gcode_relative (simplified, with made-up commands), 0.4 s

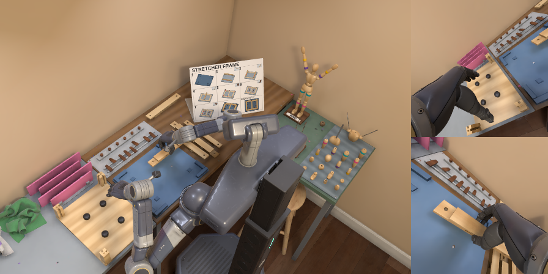R 480 -53 66, 0 -4 -100, 100 -2 0, 30, tips 15 24 124, 24 70 126, 6 70 125, -10 43 56, -22 42 51. L 348 321 203, 0 0 -100, -100 0 0, 96, tips 15 12 123, 21 -106 124, 4 -106 125, -13 -107 122, -28 -104 102. Base. Camera -337 828 1571, 37 -54 -76, -76 -64 9

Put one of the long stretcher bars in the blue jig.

T1 G91 G1 X37.0 Y99.6 Z-2.1 A0.0 B0.0 C0.6 S15.3
T2 G91 G1 X-0.2 Y0.8 Z-0.2
